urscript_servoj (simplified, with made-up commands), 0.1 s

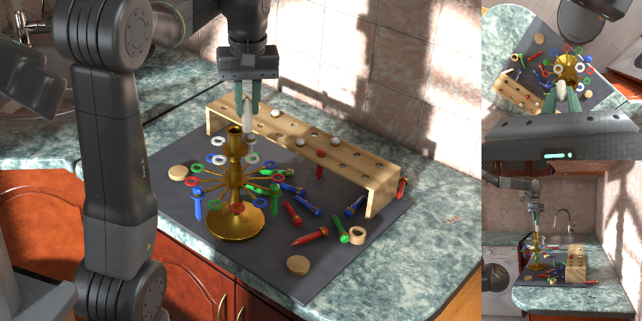R joints -2 14 83 0 83 155, 467 -53 312, 0 0 -100, -45 89 0, 19. Torso joints 496. Base. Camera -538 -454 996, 74 30 -60, 38 -92 0
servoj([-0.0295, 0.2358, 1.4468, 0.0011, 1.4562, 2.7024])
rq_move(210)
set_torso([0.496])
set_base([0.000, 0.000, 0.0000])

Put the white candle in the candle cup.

servoj([-0.0898, 0.2171, 1.4463, 0.0011, 1.4759, 2.7103])
rq_move(255)
set_base([0.000, 0.000, -0.0001])
